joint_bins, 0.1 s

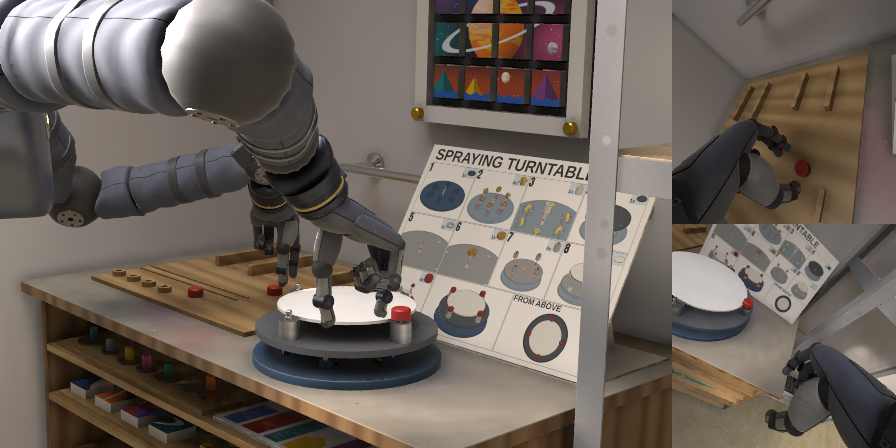R joints 95 69 -115 136 -139 57 -111, 429 -215 151, 0 0 -100, 97 25 0, 36, tips 15 12 124, 15 81 125, 6 43 75, -10 40 66, -22 39 59. L joints 27 35 -31 101 6 -107 88, 527 336 61, 0 -1 -100, -42 -91 1, 43, tips 15 -18 124, 24 -76 126, 6 -75 125, -10 -40 66, -22 -39 60. Torso joints 709. Base. Camera 5 -1280 461, 35 92 -18, 94 -35 1

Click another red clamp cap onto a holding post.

128 128 128 128 128 128 128 95 128 128 128 128 128 128 128 128 128 128 128 128 128 128 128 128 128 128 127 128 129 128 113 128 128 128 128 128 128 128 128 128 128 128 128 128 128 128 128 128 128 128
